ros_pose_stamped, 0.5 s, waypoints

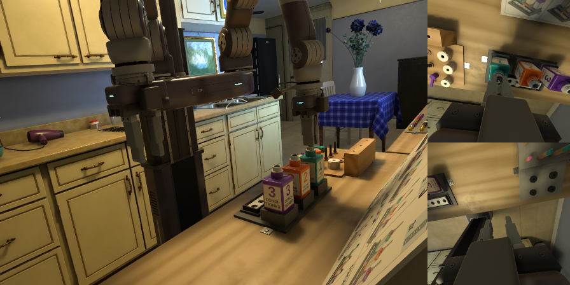R 285 -374 228, -1 1 -100, 1 -100 -1, 30. L 390 59 152, 1 0 -100, 1 -100 0, 11. Base. Camera 715 -634 347, -69 69 -23, 72 68 -11
right_pose: {position: {x: 0.2849, y: -0.3740, z: 0.2284}, orientation: {x: -1.000, y: -0.007, z: 0.004, w: 0.004}}
right_gripper: {position: 0.0301}
left_pose: {position: {x: 0.3896, y: 0.0587, z: 0.1524}, orientation: {x: -1.000, y: -0.007, z: -0.003, w: 0.001}}
left_gripper: {position: 0.0109}
base: {forward: 0.0000, left: 0.0000, turn_left: 0.000}

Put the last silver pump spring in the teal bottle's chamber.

right_pose: {position: {x: 0.2847, y: -0.3738, z: 0.2285}, orientation: {x: -1.000, y: -0.007, z: 0.004, w: 0.003}}
left_pose: {position: {x: 0.3896, y: 0.0580, z: 0.1477}, orientation: {x: -1.000, y: -0.007, z: -0.003, w: 0.000}}
left_gripper: {position: 0.0089}
